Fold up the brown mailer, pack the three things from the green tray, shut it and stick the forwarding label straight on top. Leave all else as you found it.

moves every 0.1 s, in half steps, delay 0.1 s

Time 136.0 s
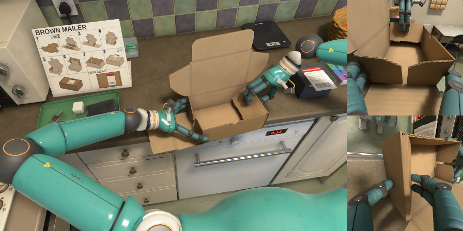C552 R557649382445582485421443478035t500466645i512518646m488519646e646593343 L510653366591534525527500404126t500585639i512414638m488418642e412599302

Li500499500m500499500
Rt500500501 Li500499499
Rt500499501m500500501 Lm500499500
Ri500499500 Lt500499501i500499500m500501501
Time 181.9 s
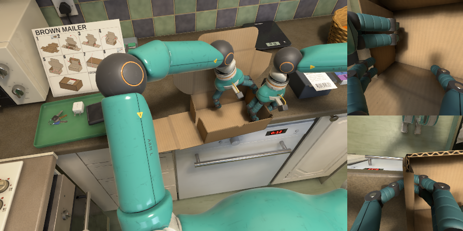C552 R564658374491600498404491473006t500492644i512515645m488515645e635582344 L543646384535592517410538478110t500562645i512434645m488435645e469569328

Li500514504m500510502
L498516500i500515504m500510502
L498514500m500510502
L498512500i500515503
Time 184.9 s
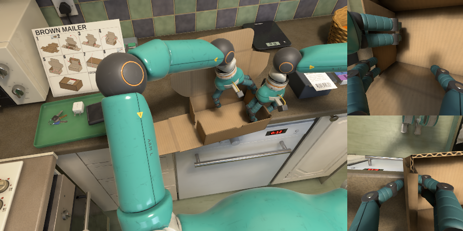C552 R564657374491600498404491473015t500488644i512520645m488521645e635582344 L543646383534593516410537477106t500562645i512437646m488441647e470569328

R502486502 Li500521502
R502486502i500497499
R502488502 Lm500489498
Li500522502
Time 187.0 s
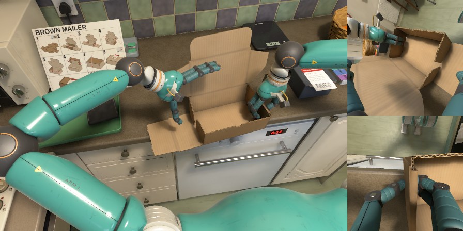C552 R564654374491600498404491473004t500494643i512515645m488515645e636581344 L507625365581556518454579459126t500602625i512398629m488397628e414589295

L454504475482488473500
R500500500 L469518484477486479500
L481528489471486484500
R498500504 L490532493469486486500
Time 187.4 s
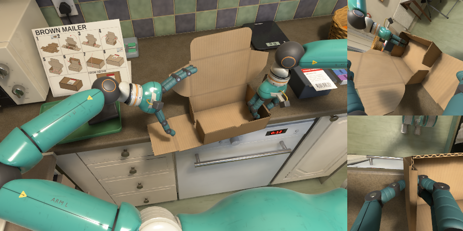C552 R564654374491600498404491473004t500494643i512515645m488515645e636581344 L499628360588544518473577442126t500602625i512398629m488397628e408597287

R496500506500502500500 L492534494467486488500
R496502508500504500500t500514493i500487495m500487495 L494536492467486488500
R498500508500506500500 L494534492467484488500
R498500508 L492534494467484488500
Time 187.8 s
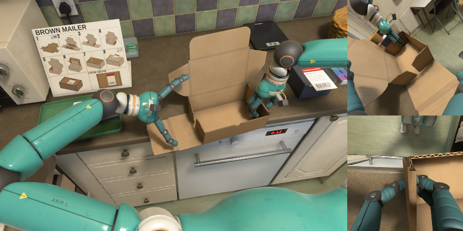C552 R564654376491600498403491476004t500494643i512514645m488515645e635581344 L498635359590540518488562422126t500602625i512398629m488397628e407599286

R498500508500504500500 L492534494467486488500
R497500510500504500500 L492534492469486488500
R496500508500504500500 L494534494469484488500
R498500504 L496534500467484488500e500500504
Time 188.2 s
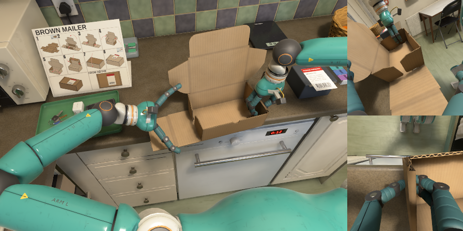C552 R563654378491600498403491478004t500494643i512514645m488515645e634581345 L496643358591536519503541409126t500602625i512398629m488397628e406602285

L498530506467486490500
L505526520467486492500
L510526533467486492500
L514524541465486492500
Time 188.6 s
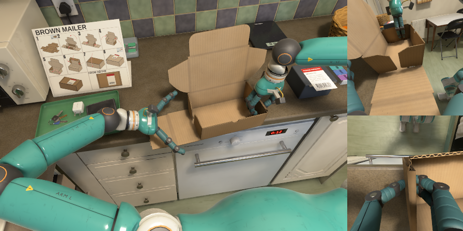C552 R563654378491600498403491479004t500494643i512514645m488515645e633581345 L497649362592534520516516402126t500602625i512398629m488397628e408601291

L514520539468486494500
L510512525482490495500
hold
L500500500500500500500
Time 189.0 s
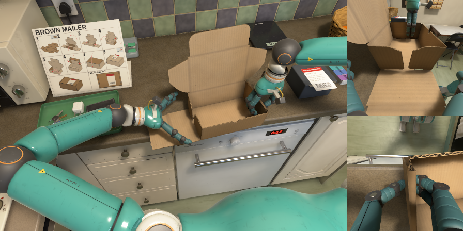C552 R563654378491600498403491479004t500494643i512514645m488515645e633581345 L499652368592534521523500403126t500602625i512398629m488397628e410600298

hold
hold
L518500503500498500500t500496504i500505503m500505503
Rt500513494m500486494 L536500506500496500500t500488511i500513509m500514509
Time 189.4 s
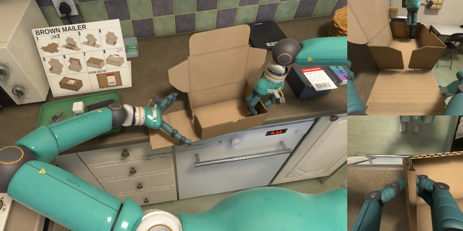C552 R563654378491600498403491479004t500494643i512514645m488515645e633581345 L501652368592534522523500403126t500601626i512399630m488399629e410600299

L542502505500496500500t500488510i500513508
L538502506500496500500t500486511i500512508m500512508
L526500504t500493505i500509506m500509506
L514500503t500497502i500503502m500503502
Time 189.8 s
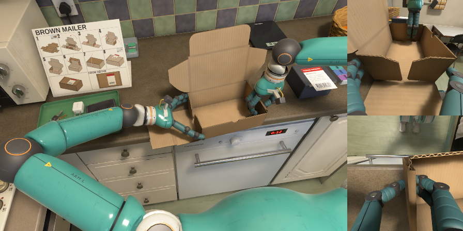C552 R563654378491600498403491479004t500494644i512514645m488515645e634581345 L509652369591534524526500403126t500587638i512412638m488414639e413600303

L508500502t500494502i500506503m500505502
L508500500t500487506i500513506m500510504
L506500500t500479508i500520508m500516506
L506500500500500500500t500472510i500526510m500521508
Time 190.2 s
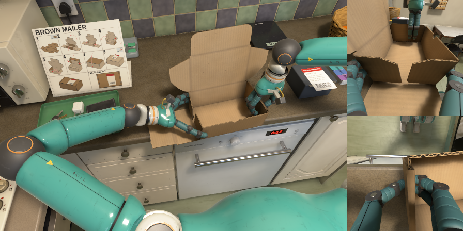C552 R564654378491600498403491479004t500493644i512514645m488514645e634581345 L509652370591534524526500403126t500585638i512413638m488417641e413600304

Lt500471510i500527510m500522508
Lt500471510
Lt500474508i500525509m500522507
Li500520507
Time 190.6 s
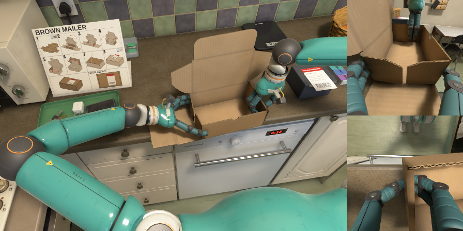C552 R564654378492600498403491479004t500492644i512513645m488513645e634581345 L509652370591534525526500403126t500578642i512421642m488422643e413600304

Lt500482507i500514506m500515506
Lt500489505i500509504m500510504
Lt500495502i500504502m500505502
Lt500498501i500502501m500503501
R494500498500500500500t500519490i500487494m500486494 Lt500501500i500499500m500501500
R496504498502500496500t500523487i500483492m500482492 L504500498t500502499i500499500m500499500
R496510500503500490500t500523486m500482491 L500500496t500502499i500498500
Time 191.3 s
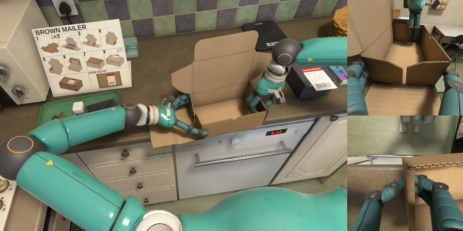C552 R563654378492600498403492479003t500493644i512513645m488514645e633581345 L510652370591534525526500403126t500581641i512419642m488420642e413600304

R496514500503500488500t500523486i500481491m500480490 Lt500502499i500499500
R498518500503500488500m500480491 Lt500499501i500502502
R498524500501500488500t500522487 L498502500t500502499i500501500m500498499
R500528500501500486500t500525484m500481492 Li500500499
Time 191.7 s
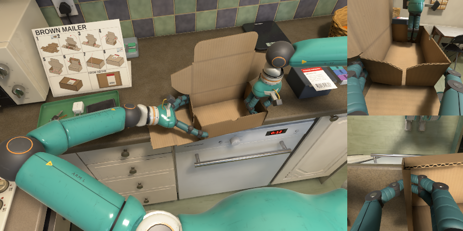C552 R563655378501600502402501479003t500493644i512513644m488513644e628579346 L510652369591534524526500403126t500582641i512417641m488418642e413600304

R500530500501500486500 Lt500502499i500500499m500498499
R500532500501502486500
R500532500501502486500 Li500500501
R502532500501500486500e467496510
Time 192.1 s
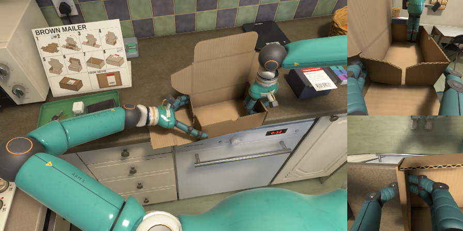C552 R563655378509599504403510479003t500492643i512512643m488512644e623577347 L509652369591534524526500403126t500584640i512416640m488416641e413600304

R502530502499500490500 Li500501501
hold
L500500504
hold
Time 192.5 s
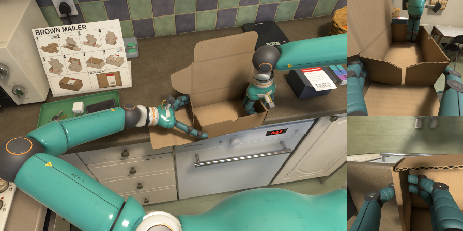C552 R563655378514599506403515479003t500492643i512511643m488512643e620576347 L509652369591534524526500403126t500585640i512416641m488416641e413600304

hold
hold
R504530502
L500500506i500501501
hold
L500502506i500501500
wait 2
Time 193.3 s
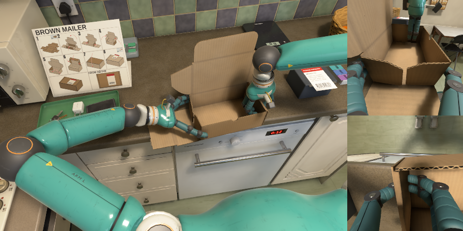C552 R563655378514599506403515479003t500492643i512511643m488512643e621576347 L509652369591534524526500403126t500585640i512418641m488416641e413600304

L484500499t500503497i500496497m500497497
R504528502 L467500492t500505496i500494496m500495496
R504526502 L459498490
L463498492
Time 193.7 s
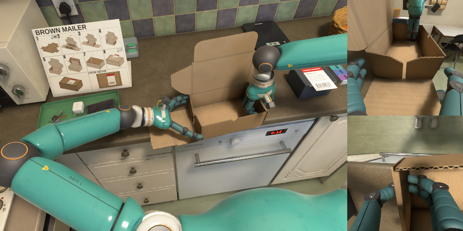C552 R563655378514599506403515479003t500492643i512511643m488512643e621576347 L504651367591534524526500403126t500588637i512413638m488413638e411600299

L478500497
hold
R504526502
hold
L500500500502502502500t500497503i500503503m500504503
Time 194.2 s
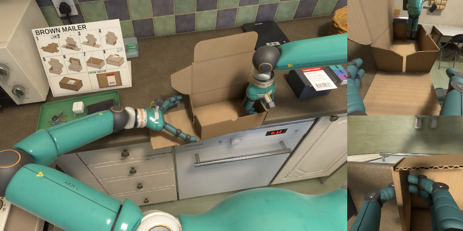C552 R563655378514599505403515479003t500492643i512511643m488512643e621576347 L501651367591534524526500403126t500589636i512412637m488412637e410600296

L493492486514506505500t500489508i500511508m500512508
L486482471526512506500t500488508i500512508
L484478463533514508500t500486506i500514506m500512506
L486478467533514510500t500488503i500515503m500512503
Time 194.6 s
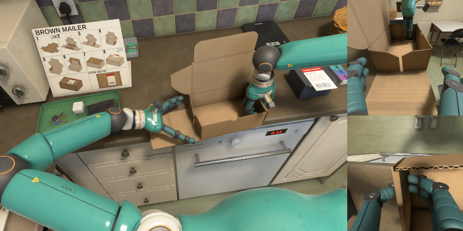C552 R563655378514599506403515479003t500492643i512511643m488512643e621576347 L499648362591534524520515403126t500579643i512421644m488421644e407601289

L493476478533514510500i500512502m500511502
L499472490531516510500t500498501m500512501
L504470500531516512500t500499500i500505500m500506500
L506470506531516514500t500496500i500504500m500505500
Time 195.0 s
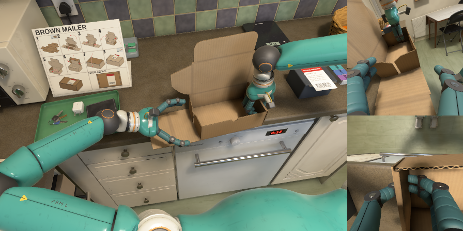C552 R563655378514599505403515479003t500492643i512511643m488512643e621576347 L497642357591536522507540408118t500570646i512435647m488436647e406601283

L508468508531516514500t500494500i500499500m500501500
L509468510531514512500t500493502i500506501m500508501
L508468508531514512500t500499500i500502500m500501500
L508468508531516514500t500498500m500502500e506482504
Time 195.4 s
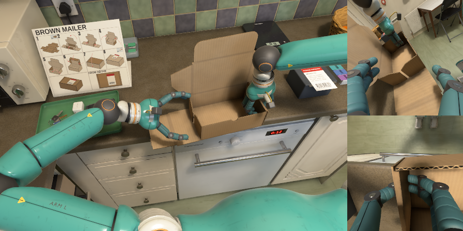C552 R563655378514599505403515479003t500492643i512511643m488512643e621576347 L499635358589540521492561421106t500564647i512439647m488441647e407599284

L508470508531516514500t500485501i500510501m500510501
L510470507531516514500t500498499i500499499m500498499
L511470509529514514500m500496499
L513470513529514514500
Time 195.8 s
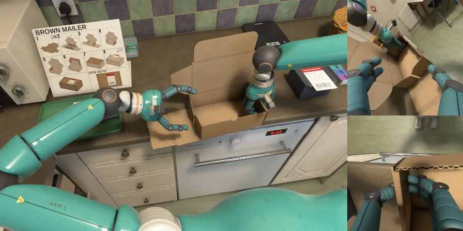C552 R563655378514599506403515479003t500492643i512511643m488512643e621576347 L501628358587545521475576440096t500557647i512443647m488444647e408596286

L523478519523514517500m500497500
L538486528519514523500i500499500
L553494541514512529500
L565500548508510532500
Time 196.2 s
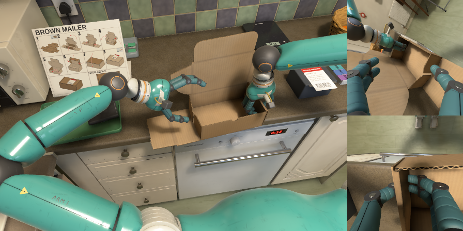C552 R563655378514599506403515479003t500492643i512511643m488512643e621576347 L507624363582554520457580457105t500562646i512439646m488439647e415588296

L573504554504510534500e585430581
L575508556504510536500e601430578
L573510556504510536500
L573512554506510536500
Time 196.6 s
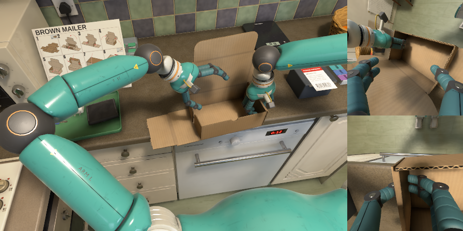C552 R563655378514599506403515479003t500492643i512511643m488512643e620576347 L523625374566573516434567465105t500562645i512439646m488439647e436574313

L569522550506510536500
L565534548506508536500
L561546544504508534500
L555554541504510532500
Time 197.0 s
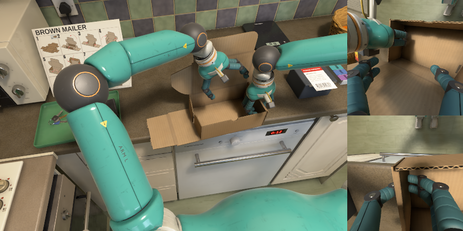C552 R563655378514599505403515479003t500492643i512511643m488512643e620576347 L538631384545588515416547473105t500562645i512439646m488439647e462569326

L536554530503506524500
L519542517503502514500
L506524508502502506500
hold
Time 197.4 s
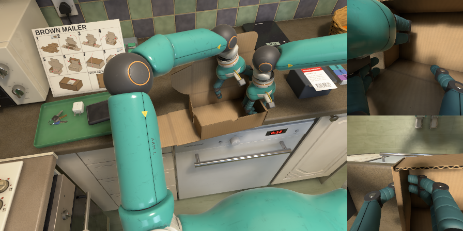C552 R563655378514599506403515479003t500492643i512511643m488512643e620576347 L544641389531594515409534477105t500562645i512439646m488439647e473571330

hold
L500502504
hold
L498510502
L496516502
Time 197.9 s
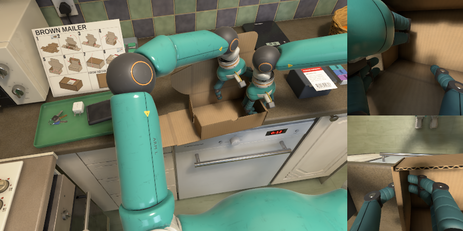C552 R563655378514599506403515479003t500492643i512511643m488512643e621576347 L544642389531594516409534478105t500562645i512439646m488439647e473571331

L496518502
L496518502
L496518502
L496518502
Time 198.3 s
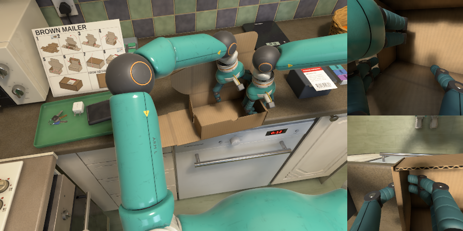C552 R563655378514599506403515479003t500492643i512511643m488512643e620576347 L543645389531594516409534478106t500562645i512437646m488439647e472572331

L496522502i500503501
L496526502
Li500506502m500503501
Li500508502m500505501
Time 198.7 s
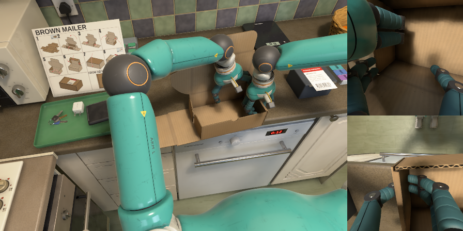C552 R563655378514599506403515479003t500492643i512511643m488512643e620576347 L543646389534593517410537478110t500562645i512433645m488435646e471572331

Li500510503
Li500511503m500507501
Li500512503m500507502
Li500513503m500507502
Rt500520489i500487495m500487495 Li500513504m500507502
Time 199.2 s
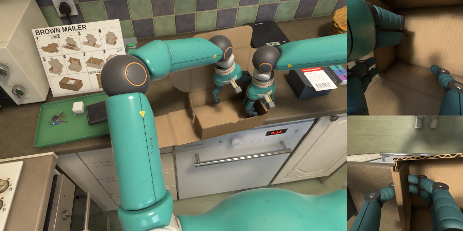C552 R563655378514599506403515479003t500492643i512512643m488512644e620576347 L543646389534592517410537478109t500562645i512435645m488437646e470572331

Rt500507497i500495499m500495499 Li500514504m500508502
Rt500499500i500501500m500501500 Li500515504
R504524502t500498500i500502500m500502500 Lm500508502
R504514502498500498500t500497500i500503500m500503500 Li500516503
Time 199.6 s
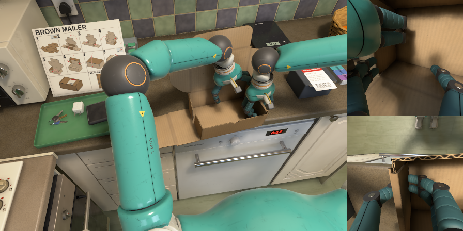C552 R563658378514599505403515479007t500490644i512514644m488514644e620577348 L543646389535592517410538479108t500562645i512436646m488438646e470572331

hold
Li500516503
Li500516503
Li500516503
Li500517503
hold
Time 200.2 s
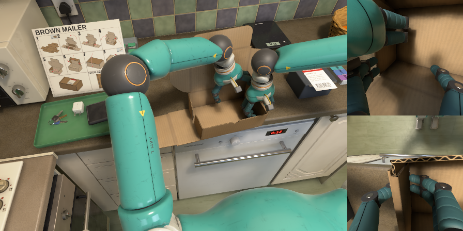C552 R563658378515599504403515479012t500487644i512516644m488516644e620577348 L543646389535592517410538479106t500562645i512437646m488439647e470572331

R500500502 Li500517503
R498498502 Li500518503
R498496502
hold
L496518500i500518503
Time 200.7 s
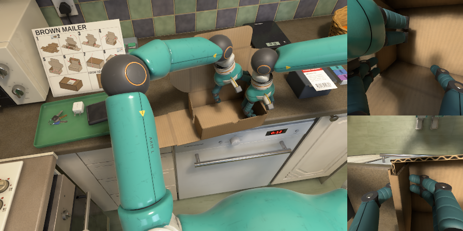C552 R563657377515599504403516479012t500487644i512516644m488516644e620577348 L543646389535592517410538479106t500562645i512438646m488440647e470572331

R500500502 L496514500
L498512502i500518502
L498508502i500518502
L498506502m500504501
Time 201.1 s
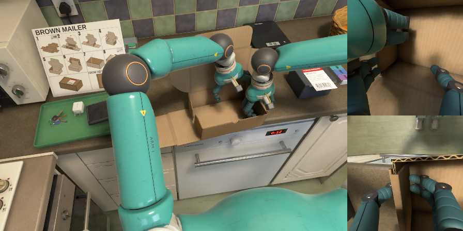C552 R563657378515599504403515479012t500487644i512516644m488517644e620577348 L544645389534593516410537478103t500562645i512441647m488442647e471572331

L498504500m500502501
L498506500i500513502m500501500
Li500511501m500497499
Rm500499500 Li500510501m500496499
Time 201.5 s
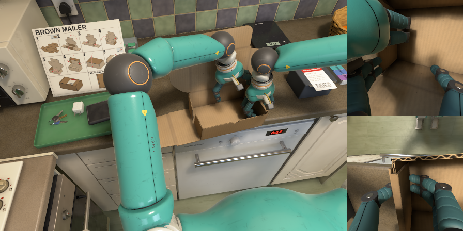C552 R563657378515599504403515479012t500487644i512516644m488517644e620576348 L544645389533593516409536478100t500562646i512444648m488444648e472572331

Li500509501m500496499
Li500508501m500497499
Li500507501
R500502502 Li500506501
Li500505501
R500502502 Li500504501
Li500504501
Rm500499499 Li500503501
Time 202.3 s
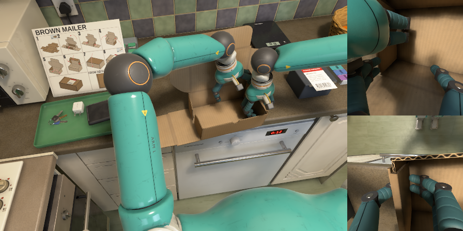C552 R563657378515599504403515479012t500487644i512516644m488516644e620577348 L543645389533593516409535478103t500562645i512443647m488439646e472572331

Li500503501
Rt500489501i500509502m500509501 Li500502500
Rt500487501i500510502m500513502
R500498500t500489501i500507502m500511502 Li500502500
R498498500t500494501i500503502m500503502 Li500501501
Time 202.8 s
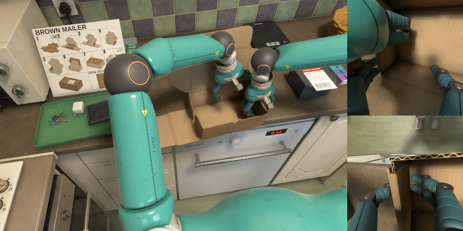C552 R563657378515599504403516479029t500478645i512523645m488525645e620577348 L543645389532593516409535478104t500562645i512442647m488439646e472572331

R498498500i500502501
L500504500i500501501
Rt500499500 L500502500
R500500500
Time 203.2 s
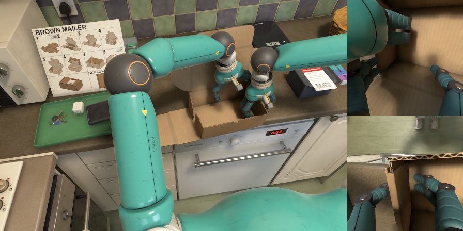C552 R562657378515599504403516479035t500474646i512525647m488526647e620576348 L543645389532593515409535478105t500562645i512440647m488439646e472572331

L502500500
hold
R500500502 L500500500i500502500
L500500500
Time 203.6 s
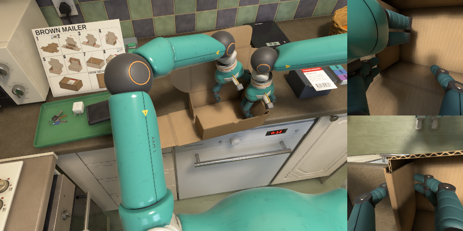C552 R562657378515599504403515479036t500473646i512526647m488526647e620576348 L543645389532594515409534478105t500562645i512440647m488439646e472572331

Li500501500
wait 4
L500502498
hold
Rm500499499 Li500500499
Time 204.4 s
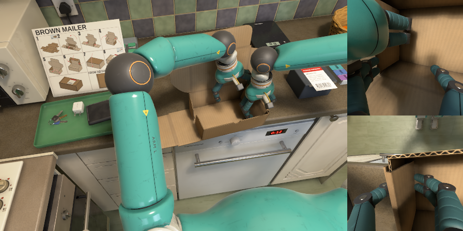C552 R562657378515599504403515479036t500473646i512526647m488526647e620576348 L543645389531594515409534478105t500562645i512440647m488439646e472571331

hold
hold
Rt500505500i500495500m500500501 L498484498t500508500i500492500m500492500
Rm500501500 L494466496500498496500t500513500i500482499m500484499
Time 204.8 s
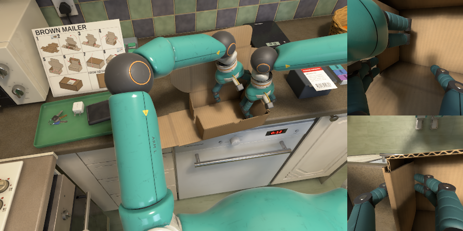C552 R562657378515599504403515479036t500473646i512526647m488526646e620576348 L543645389531594515409534478106t500562645i512439646m488439646e472571330

R500500500498498506500t500505500i500495500 L477454491499496484500t500519495i500476493m500477493
R502500500497498510500t500505500i500501500 L459450482496492474500t500525487i500475487m500475487
R502498500497498512500t500504499i500497499m500497500 L446452473496490470500t500527482i500475484m500474484
R500498500497496512500t500512496i500490497m500490498 L442458467496492468500t500521485i500482488
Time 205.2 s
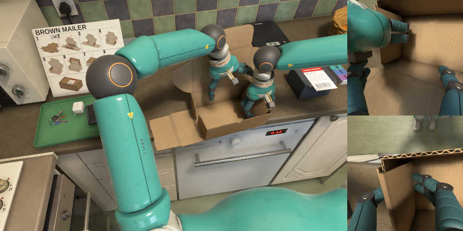C552 R563656378510599503403510478029t500479646i512523647m488527646e623578348 L537634386543589516415546473126t500587638i512412638m488412638e457570324

R502500500497496514500t500519492i500481494m500483496 L437468460494492464500t500511490
R502500500497496514500t500520491i500481494m500484495 L433480456494490464500
R502498500495498514500t500517492i500481493m500485495 L433486452494490466500
R502498500495500516500i500482493 L433490450494490466500
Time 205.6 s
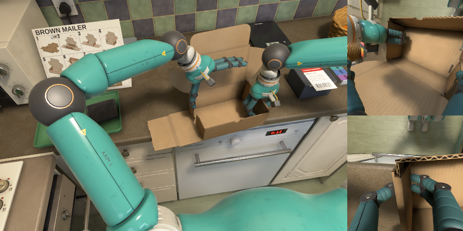C552 R563656378499600500403499475009t500490642i512516645m488516645e630580347 L523627377564575517432565466126t500602626i512398629m488398629e432576311

R502498502495500518500t500513495i500483494m500487496 L435490450496492466500
R502500502495500518500 L437490450494492466500
R502498502495500516500i500483493m500487495 L441494453492490468500
R502498500495500516500t500512495i500482492m500486494 L447500459490490471500
